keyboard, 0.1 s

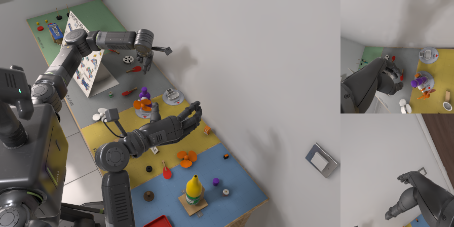R 15 594 519, 28 24 93, 95 -23 -22, 96, tips 15 -12 123, 21 106 124, 4 106 125, -13 107 122, -28 104 102. L -113 909 1016, -21 97 -16, -14 -19 -97, 17, tips 15 -31 125, 24 -63 126, 6 -63 125, -10 -41 66, -21 -39 60. Base. Camera 1168, 0 77 64, 100 0 0

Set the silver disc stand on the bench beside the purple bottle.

R> d2 f1 L> d2 f1 B 16 -9 -0.1
